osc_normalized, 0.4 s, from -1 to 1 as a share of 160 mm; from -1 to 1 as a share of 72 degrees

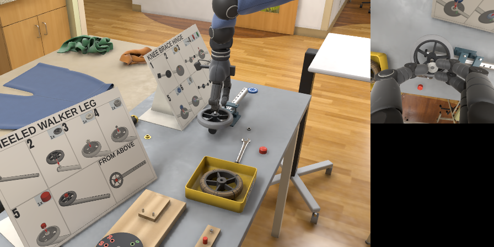R 790 -257 940, 0 -1 -100, 37 -93 0, 13, tips 0 -19 159, 15 16 160, -15 16 160. Base. Camera 115 740 1585, 55 -66 -51, -77 -64 1

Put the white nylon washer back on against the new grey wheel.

[0.029, 0.024, -0.045, 0.006, 0.005, 0.000, 1.00, 0.000, 0.000, 0.000, 0.000, 0.000, 0.000, 0.000, 0.000, 0.000, 0.000, 0.000, 0.000]
